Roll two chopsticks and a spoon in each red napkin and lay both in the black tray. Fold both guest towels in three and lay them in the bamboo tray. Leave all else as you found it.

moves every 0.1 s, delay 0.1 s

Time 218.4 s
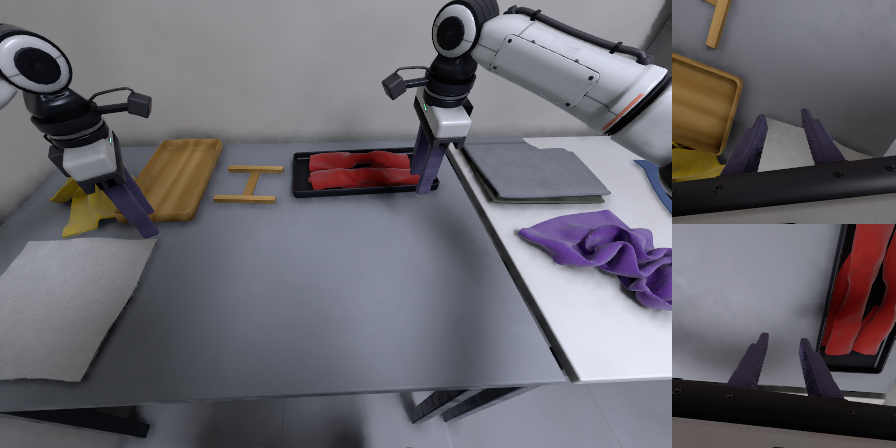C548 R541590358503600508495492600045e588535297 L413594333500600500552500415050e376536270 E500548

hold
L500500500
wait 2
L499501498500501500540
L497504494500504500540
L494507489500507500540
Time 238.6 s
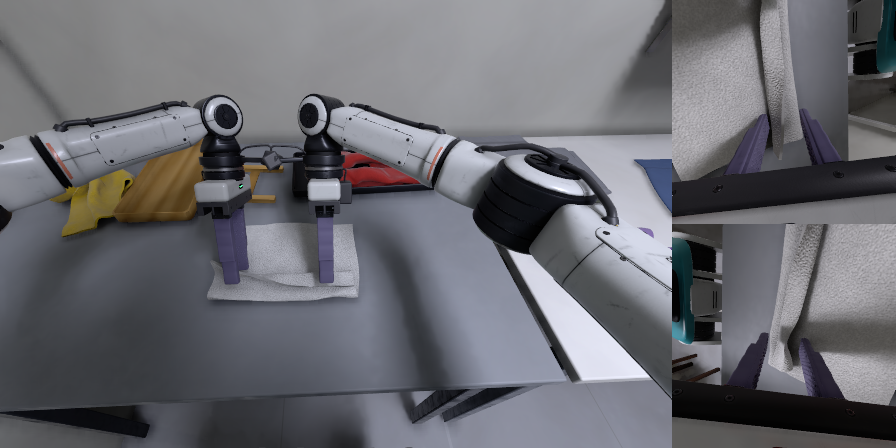C548 R495608316502585447497553585046e548548300 L454609316502585447503447415046e406543294 E500548

R500496504 L500496503e503495502
L500497502e502491502
R500499501 L500499502e501492501
hold
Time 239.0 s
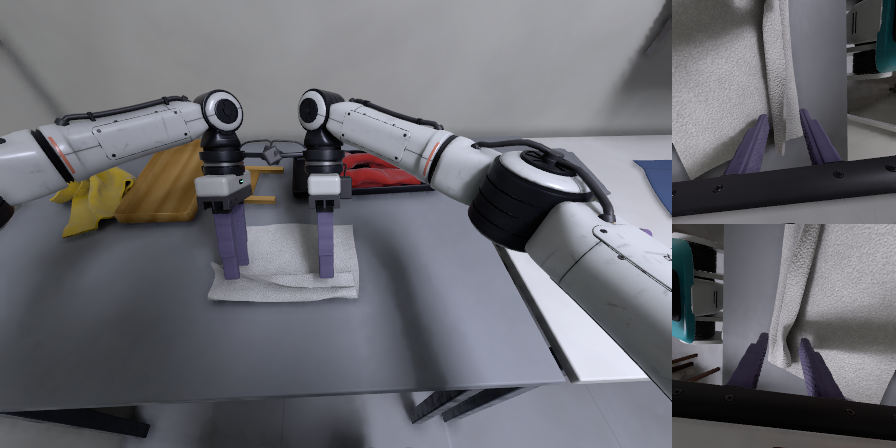C548 R495607318502585447497553585046e547548300 L454607317502585447503447415046e406541295 E500548

hold
hold
hold
R500500500502500500500 L500500499501500500500
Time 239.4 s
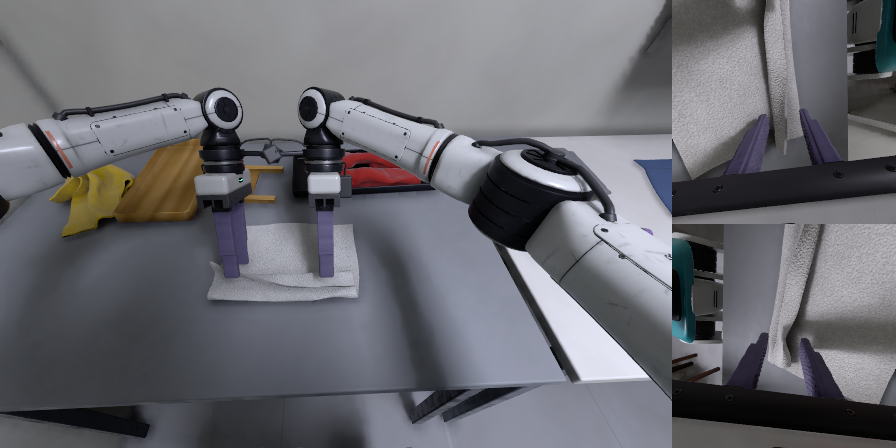C548 R495607318502585447497553585046e547548300 L454607318502585447503447415046e406541295 E500548

R500501500504500500500 L501500499504500500500
R501501499507500500500 L502500498508500500500
R501501498511500500500 L502501498511500500500
R501501498514500500500 L503502497514500501500
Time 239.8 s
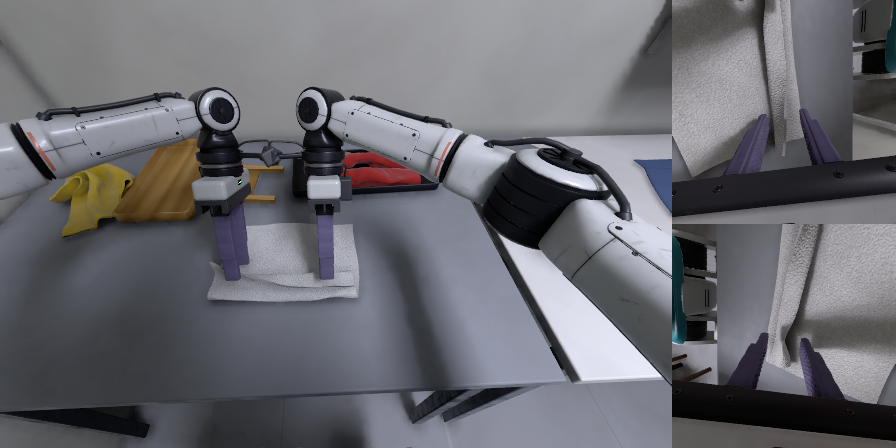C548 R495608317502590457497543590046e554547301 L455608317501590457503457410046e401539292 E500548

R502501498515500501500 L503502497516500501500
R502502498516500501500e525492501 L503502497516500500500
R502503498516500501500 L503503497516500500500
R501505498515500501500 L502505497515500500500
